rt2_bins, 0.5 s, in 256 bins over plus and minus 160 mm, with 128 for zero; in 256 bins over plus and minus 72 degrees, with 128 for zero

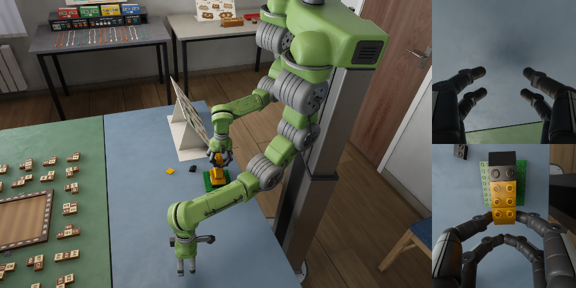R 284 -4 166, 0 0 -100, -99 -12 0, 25, tips 19 -20 146, 18 21 146, -18 5 141, -18 -5 141. L 407 415 118, 0 -1 -100, -3 100 -1, 54, tips 19 35 146, 18 -35 146, -18 -35 147, -18 35 146. Base. Camera 346 933 1074, -3 -76 -65, -100 3 2

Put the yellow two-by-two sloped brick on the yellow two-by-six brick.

0 127 128 120 128 128 128 235 128 128 128 128 128 128 128 128 128 128 128 128 128 128 128 128 128 128 147 128 128 128 128 128 128 128 128 128 128 128 128 128 128 128
